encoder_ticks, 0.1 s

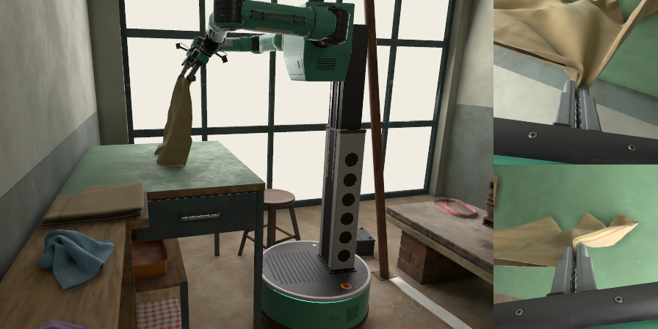R joints 89 79 -92 96 109 -55 -2, 626 -465 1208, 45 42 -79, 29 -90 -31, 3. L joints 94 12 -96 104 -123 67 -79, 587 -125 1211, 52 -32 -79, 10 94 -32, 3. Torso joints 832. Base. Camera 633 1587 1225, -17 -95 -25, -98 17 1
3066,2942,1006,3137,3283,1427,2028,3,3116,2184,954,3231,651,2809,1147,3,832,0,0,2048

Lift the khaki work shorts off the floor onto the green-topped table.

3068,2980,1015,3182,3278,1399,2043,0,3121,2181,961,3272,659,2838,1181,0,832,0,0,2048
